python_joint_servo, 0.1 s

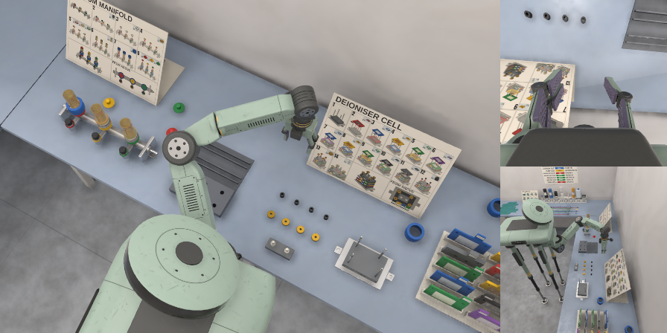R joints -44 115 76 96 63 100 -54, 696 -82 212, 0 0 -100, 6 100 0, 71. Torso joints 602. Base. Camera -55 -244 1771, 36 16 -92, 36 -93 -2
arm.servo_j([-0.765, 2.015, 1.333, 1.678, 1.100, 1.740, -0.950])
arm.gripper.move(0.071)
torso.move(0.602)
base.move(0.000, 0.000, 0.000)

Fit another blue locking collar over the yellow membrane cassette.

arm.servo_j([-0.766, 2.016, 1.332, 1.680, 1.100, 1.740, -0.951])
base.move(0.005, -0.040, -0.016)
